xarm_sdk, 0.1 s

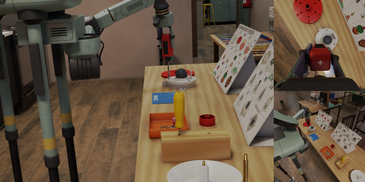R 546 489 1011, 13 17 -98, 87 -50 3, 41. Base. Camera 491 -1420 1291, -5 96 -26, 100 4 -6
arm.set_servo_cartesian([546.3, 489.1, 1011.1, 178.5, -12.2, 60.3])
arm.set_gripper_position(294)
base.move(0.0, 0.0, 0.0)

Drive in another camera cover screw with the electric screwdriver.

arm.set_servo_cartesian([547.1, 489.6, 1002.2, 178.6, -11.8, 60.3])
arm.set_gripper_position(216)
base.move(-0.1, 0.2, 0.0)
